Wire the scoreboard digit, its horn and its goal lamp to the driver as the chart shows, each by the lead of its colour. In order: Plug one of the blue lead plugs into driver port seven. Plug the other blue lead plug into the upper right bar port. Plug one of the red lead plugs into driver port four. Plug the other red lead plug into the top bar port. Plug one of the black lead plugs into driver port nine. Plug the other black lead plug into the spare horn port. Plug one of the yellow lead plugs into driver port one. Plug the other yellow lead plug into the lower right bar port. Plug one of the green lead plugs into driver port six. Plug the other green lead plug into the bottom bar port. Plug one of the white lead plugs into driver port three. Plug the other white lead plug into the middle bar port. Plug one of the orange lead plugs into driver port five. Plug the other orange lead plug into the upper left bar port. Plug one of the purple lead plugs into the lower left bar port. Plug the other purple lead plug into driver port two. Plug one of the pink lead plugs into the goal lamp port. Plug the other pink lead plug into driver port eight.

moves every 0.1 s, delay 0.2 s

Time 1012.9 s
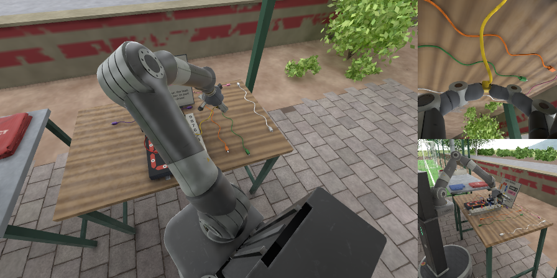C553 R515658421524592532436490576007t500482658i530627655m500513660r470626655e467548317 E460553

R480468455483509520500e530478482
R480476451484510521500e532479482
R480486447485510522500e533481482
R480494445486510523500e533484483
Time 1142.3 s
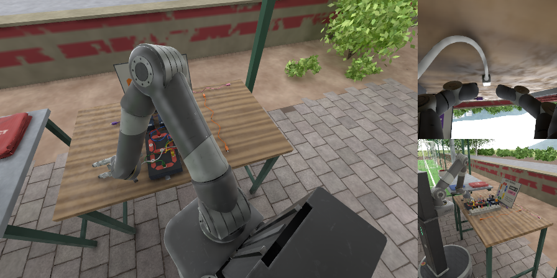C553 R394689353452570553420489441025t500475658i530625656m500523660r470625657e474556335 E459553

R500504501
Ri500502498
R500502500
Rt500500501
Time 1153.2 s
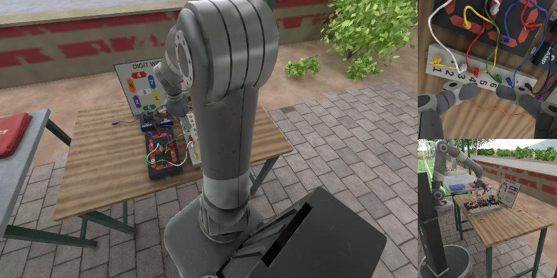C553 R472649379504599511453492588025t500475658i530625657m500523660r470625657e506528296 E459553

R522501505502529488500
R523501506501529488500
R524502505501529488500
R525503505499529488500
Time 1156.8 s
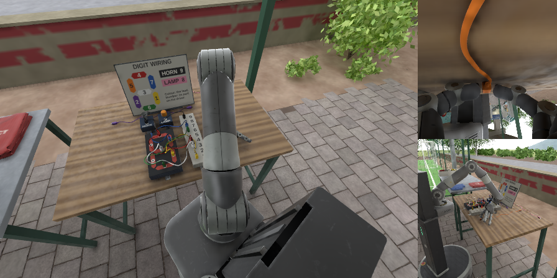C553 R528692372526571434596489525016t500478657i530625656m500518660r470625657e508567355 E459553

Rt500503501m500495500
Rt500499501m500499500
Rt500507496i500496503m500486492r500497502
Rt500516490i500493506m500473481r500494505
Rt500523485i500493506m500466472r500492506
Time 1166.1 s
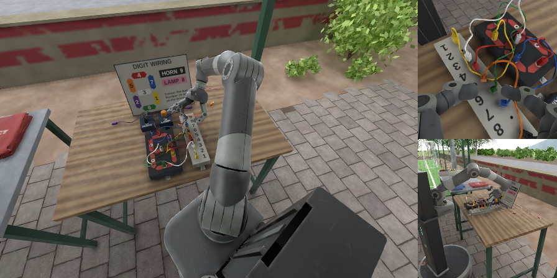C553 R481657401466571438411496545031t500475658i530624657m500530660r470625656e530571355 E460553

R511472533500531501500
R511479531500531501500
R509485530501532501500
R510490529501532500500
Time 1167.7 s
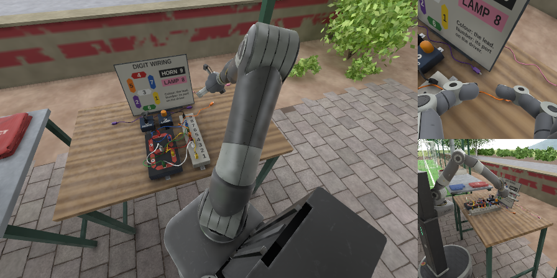C553 R496652446453570554570493571024t500475658i530624657m500523660r470625657e531545330 E459553

R504513506500520498500
R503513504499516498500e530513506
R501509503500513499500e542518507
R504505503500512500500e531515506
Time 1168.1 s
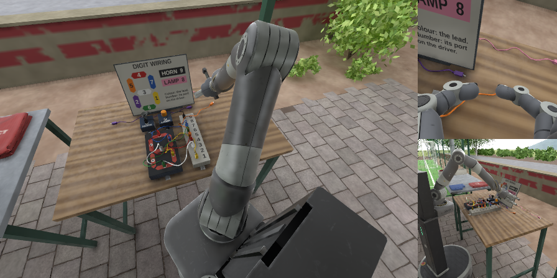C553 R498658450474570566589491544024t500475658i530624657m500523660r470625657e536547331 E459553

R501503505501511500500
R499506504501510500500
R501508504501511500500
R503513506500519499500
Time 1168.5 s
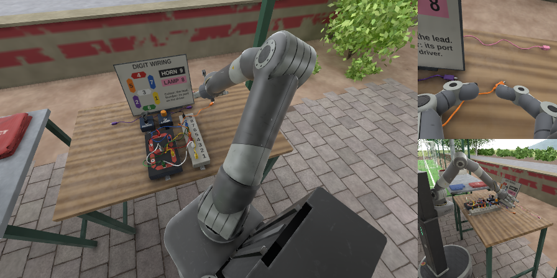C553 R499661452487570570596491527024t500475658i530624657m500523660r470625657e544552334 E459553

R503518509500527499500
R503522510500530499500
R505523510500531499500e468523532
R505522510499529499500e468526531
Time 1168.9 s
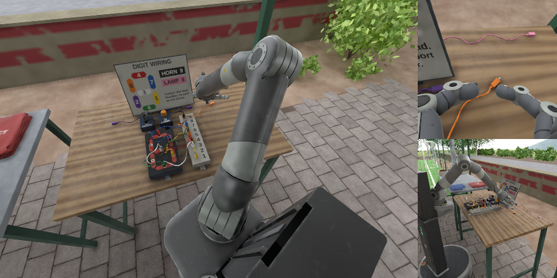C553 R501667455510570571599491495024t500475658i530624657m500523660r470625657e536558344 E460553

R504522509499527498500e468528528
R503520507500523498500
R503518506500519499500
R504517507500513499500
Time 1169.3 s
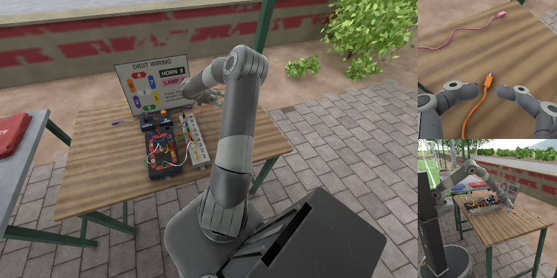C553 R504677459539571559588490454024t500475658i530624657m500523660r470625657e523570356 E459553

R505517506500508499500
R503511503
R501503501500501500500
hold
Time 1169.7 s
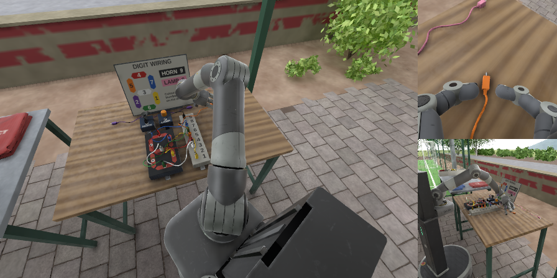C553 R506685461549570551578489439024t500475658i530624657m500523660r470625657e518578361 E459553

hold
R502504502
R504508504500501500500
R505512505500502500500
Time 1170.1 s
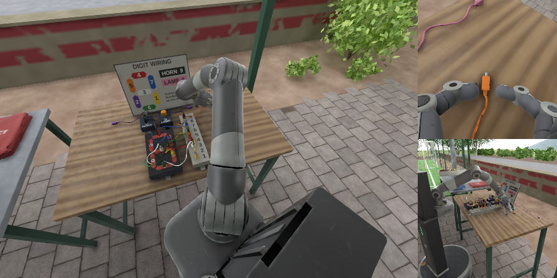C553 R506685461550570551578489439024t500475658i530624657m500523660r470625657e518578361 E459553

R503513504
R502511502
R502508501
R501505500
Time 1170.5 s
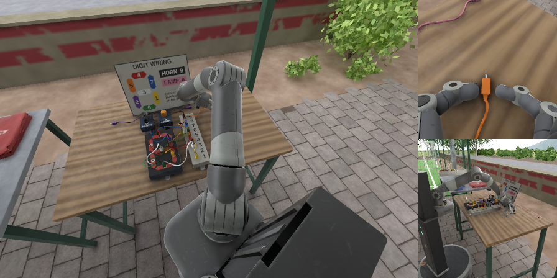C553 R508690463551570550577489437024t500475658i530624657m500523660r470625657e517582363 E459553

R500502500r500499501
hold
Rr500499501
Rt500503501m500495500r500499500
Rt500504501
Rt500504500m500495500
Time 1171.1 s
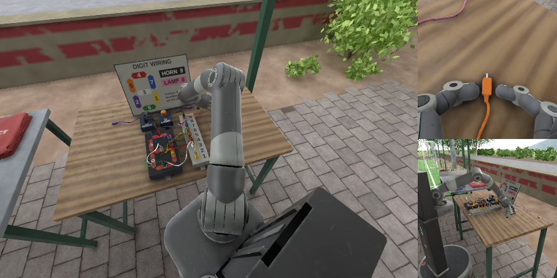C553 R508692464551570550577489437023t500476657i530624657m500523660r470625657e517583364 E459553

R501502500t500504500m500495500r500501499
Rt500503500m500495500
Rt500503500m500495500
Rt500501500m500499500
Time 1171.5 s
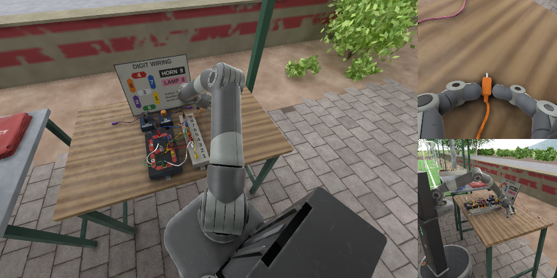C553 R508692464551570550577488437013t500480658i530624657m500516660r470623658e517583364 E459553

Rt500507495i500498502m500486491r500499500
Rt500516490i500496504m500473481r500496503
Rt500522484i500493506m500465471r500492506
Ri500492506m500467474r500490508
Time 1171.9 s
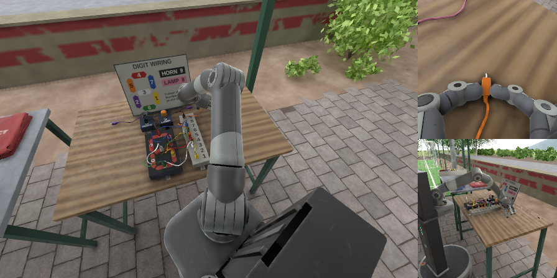C553 R508692463551570550577488437008t500482657i530623658m500513659r470622659e517583364 E459553

Rt500523485i500492506m500465474r500490508
Ri500492506r500490507
Ri500492505m500465473r500491507
R499503501502500502500i500492505r500491507
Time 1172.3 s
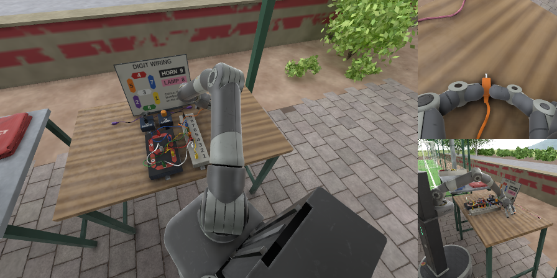C553 R509691463552570549577487437007t500482657i530614665m500513659r470617663e517583364 E459553

Ri500492505
Ri500492505
Ri500510494r500507494
Ri500520486r500511490
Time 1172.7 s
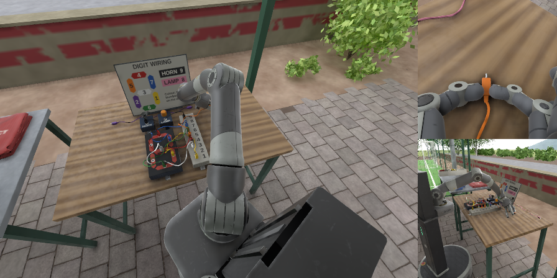C553 R508691463552570548577486437007t500482657i530604671m500513659r470616664e516584364 E459553

Ri500520485r500514487
Ri500513489r500512488
Ri500506495r500506494
Rr500498502
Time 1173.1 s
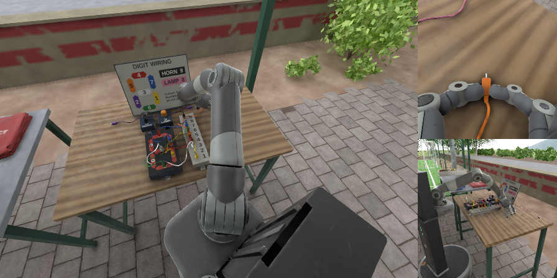C553 R508692464551570550577488437007t500482657i530624658m500513659r470628654e517583364 E459553

Rr500495505
hold
hold
hold
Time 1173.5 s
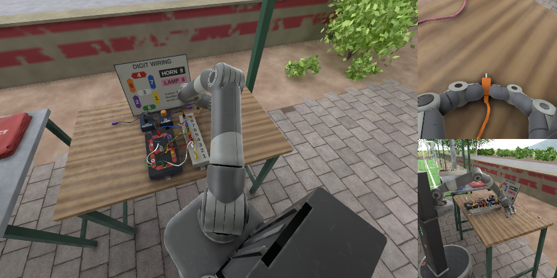C553 R508692464551570550577489437007t500482657i530626655m500513659r470626656e517583364 E459553

R496490494r500494506
R491476487500499500500r500489510e502480490
R485463481501494500500r500494505e506467482
R481457476501488500500r500501499e508457474
R477453471502482499500r500505496e511451465
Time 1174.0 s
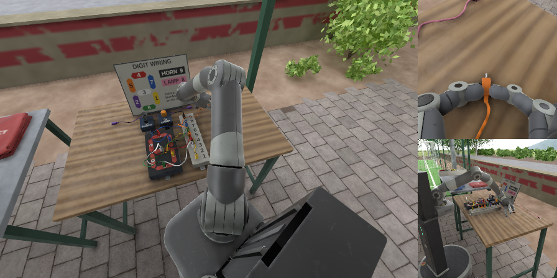C553 R505685460550570551578489439007t500482657i530626655m500513659r470619662e518574359 E460553

R474453467503477499500r500507494e514450458
R471456465503475500500e514452454
R468460463503474500500e512457453
R464467461503473501500e508464453
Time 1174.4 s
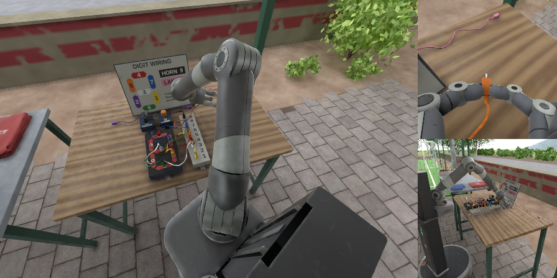C553 R494664447532567567593490465007t500482657i530626655m500513659r470620661e523552341 E460553

R460474460503473501500e505470455
R458483459503474501500e505478463
R456491459503474502500e508486473
R454501459503473503500e515496488
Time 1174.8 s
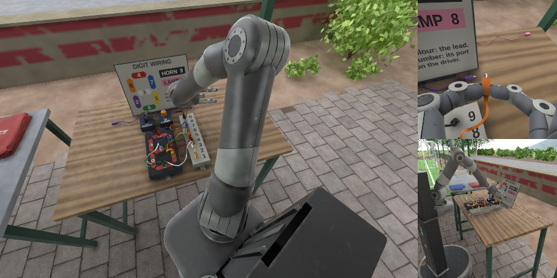C553 R476650430502563578600491504007t500482657i530626655m500513659r470621661e526539322 E459553

R453508459503473503500e524506503
R453510460502473503500e531515514
R454509461501473503500
R456506462497473501500
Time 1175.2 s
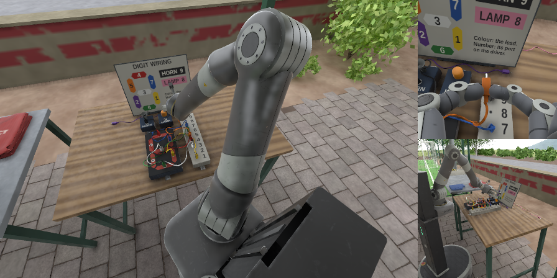C553 R455651411470559575590493542007t500482657i530626655m500513659r470621661e534540321 E459553

R459503465493474497500
R468500474492479493500
R478498482492484491500
R482496487492486491500
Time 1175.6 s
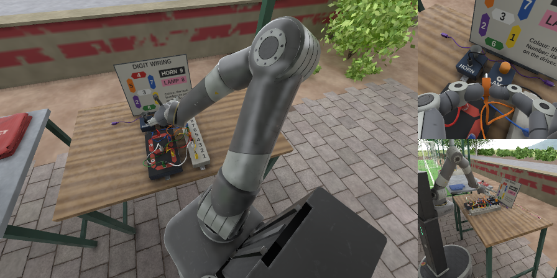C553 R436654394446564554568494573007t500482657i530626655m500513659r470621661e533540321 E459553

R484496489492488491500
R488495490493489491500
R490494491495490491500e471493485
R492495492495491490500e478497492
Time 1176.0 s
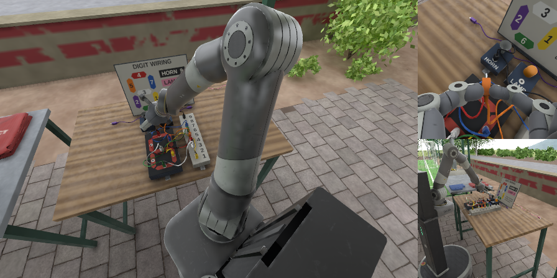C553 R429653388447577535551495586007t500482657i530626655m500513659r470621661e517533312 E459553

R492496492495491489500e483499498
R491495490494490487500e483501501
R490492488494487483500
R489492488494485480500
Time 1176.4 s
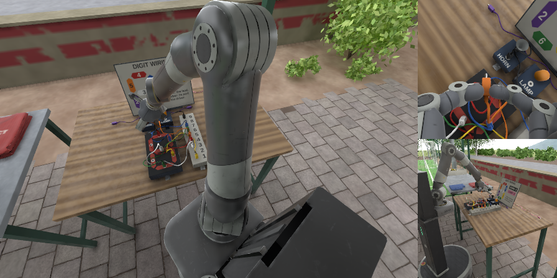C553 R425651384456587522536496593007t500482657i530626655m500513659r470621661e509532310 E460553

R489493486495484477500
R490496485496483474500
R490501485498482473500
R490507487500482473500
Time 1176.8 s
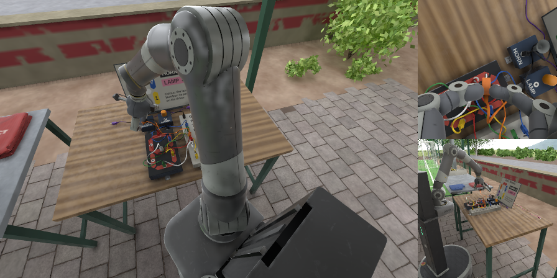C553 R421648378483598506512496599007t500482657i530626655m500513659r470621661e497536315 E459553

R492512489502483472500
R493515491504482472500
R493518492505482473500
R495519492507483474500
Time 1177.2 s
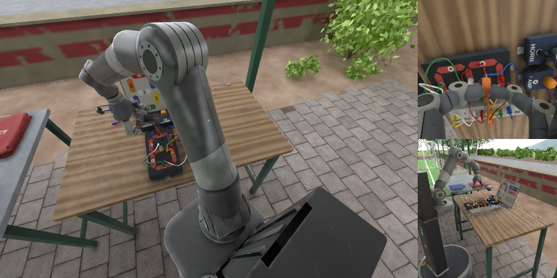C553 R419651373522597508484495599007t500482657i530626655m500513659r470621661e479545322 E459553

R496519493508483476500
R497520494508485479500
R498524496507488484500
R499527497505492490500
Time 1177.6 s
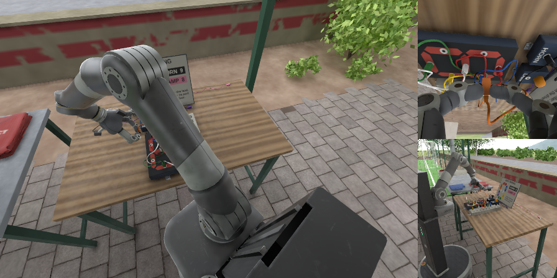C553 R418658371552581527458496591007t500482657i530626655m500513659r470621661e460555320 E459553

R500526497502496495500
R501521499
R501512500
hold
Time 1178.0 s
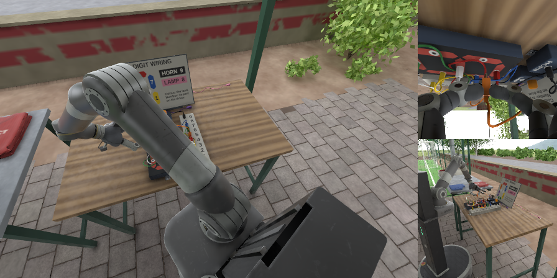C553 R418669370559571537449497586007t500482657i530626655m500513659r470621661e452561320 E459553

R500500499
hold
hold
hold
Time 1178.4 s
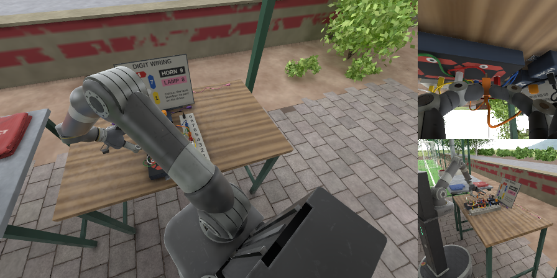C553 R418671370559572537449497586007t500482657i530626655m500513659r470621661e452562320 E459553

R503503501
R505508502
R505511503
R504511502
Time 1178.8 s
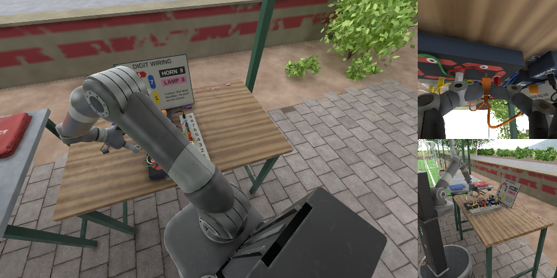C553 R418672370559572537449497586007t500482657i530626655m500513659r470621661e452562321 E460553

R502509500
R501507500
R500504500
R502501501
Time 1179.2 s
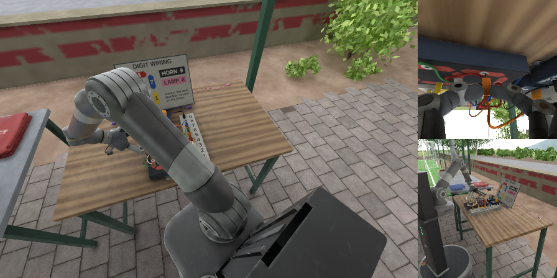C553 R420676371559572537449497586007t500482657i530626655m500513659r470621661e451564322 E459553

R511500504
R521499507
R519499506
R510500503
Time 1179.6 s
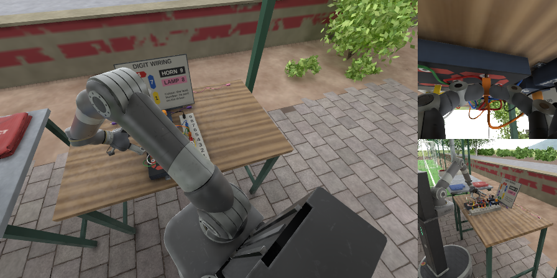C553 R423677372559572537449497586007t500482657i530626655m500513659r470621661e454562323 E460553

hold
hold
R496500498
R492500497
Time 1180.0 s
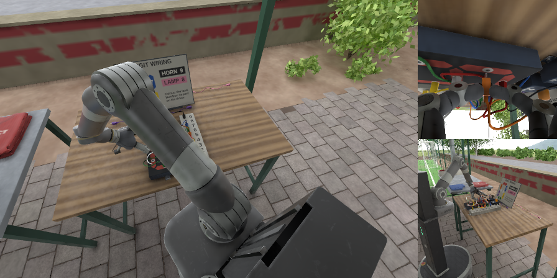C553 R427677373559572537449497586007t500482657i530626655m500513659r470621661e455561323 E460553

R493499498
R497499499
R500502500
R500505500
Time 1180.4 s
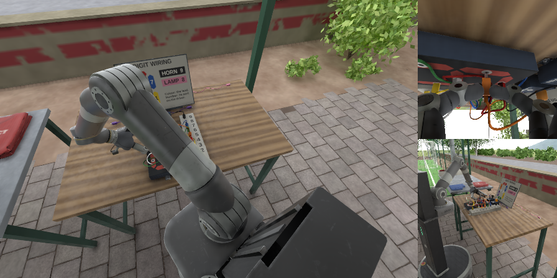C553 R425677372559572537449497586007t500482657i530626655m500513659r470621661e454562323 E460553

R500506500
R501507500
R501509500
R501510501500500500500
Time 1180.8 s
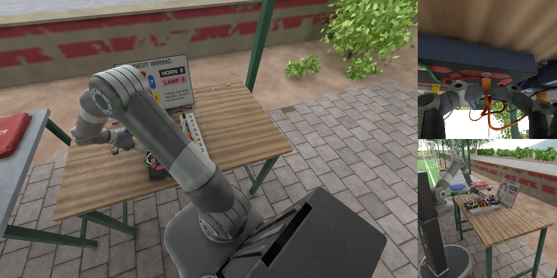C553 R424678372559572537449497586007t500483657i530626655m500513659r470621661e453563323 E459553

R502509501
hold
hold
hold
